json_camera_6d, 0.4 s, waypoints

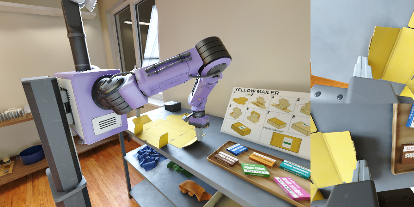R 235 181 792, 12 97 22, 66 9 -75, 0. L -136 96 1195, 3 95 32, 67 22 -71, 0. Base. Camera 469, -8 -96 -27
{"right": {"position": [0.235, 0.181, 0.792], "rotation": [0.742, -0.240, 0.625, 0.659, 0.089, -0.747], "gripper": 0.000}, "left": {"position": [-0.136, 0.096, 1.195], "rotation": [0.741, -0.240, 0.628, 0.671, 0.218, -0.709], "gripper": 0.000}, "base": [0.000, 0.000, 0.000]}

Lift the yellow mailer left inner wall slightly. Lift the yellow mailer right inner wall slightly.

{"right": {"position": [0.206, 0.150, 0.813], "rotation": [0.742, -0.238, 0.627, 0.661, 0.105, -0.743], "gripper": 0.000}, "left": {"position": [-0.111, 0.076, 1.158], "rotation": [0.742, -0.242, 0.625, 0.669, 0.203, -0.715], "gripper": 0.000}, "base": [0.000, 0.000, 0.000]}
